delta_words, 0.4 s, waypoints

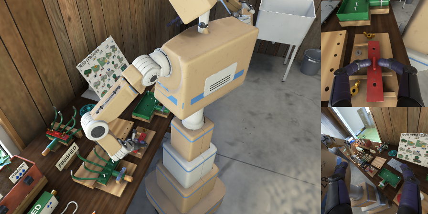R 66 604 1246, -76 40 -50, -32 44 84, 126, tips 0 -74 146, 0 74 147. L -127 1108 840, 28 64 71, 93 1 -37, 14, tips 0 15 130, 0 -15 131. Base. Camera 1955, -1 71 71, 100 1 0

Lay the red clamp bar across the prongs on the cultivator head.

R right 0 L left 1 down 1 near 1 tipaway 0 close 1t500500500i500500500 B500500500
